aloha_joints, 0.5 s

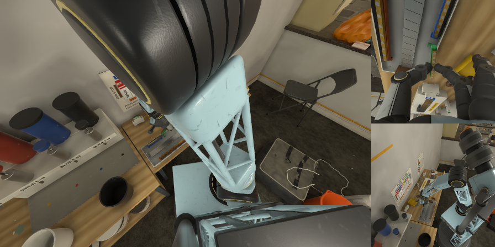R joints -75 20 -40 134 4 25 -14, 451 261 73, 19 -10 -98, 66 75 5, 2, tips 0 -14 175, 30 100 175, 0 12 177, -30 103 173. Torso joints 468. Camera 10 193 756, 55 -8 -83, -15 -99 0
[-1.317, 0.358, -0.691, 2.346, 0.078, 0.428, -0.251, 0.02, 0.000, -0.014, 0.175, 0.030, 0.100, 0.175, 0.000, 0.012, 0.177, -0.030, 0.103, 0.173, 0.468]

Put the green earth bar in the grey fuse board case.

[-1.328, 0.421, -0.733, 2.357, 0.158, 0.436, -0.064, 0.00, 0.000, -0.004, 0.171, 0.030, 0.099, 0.175, 0.000, -0.004, 0.170, -0.030, 0.108, 0.170, 0.468]
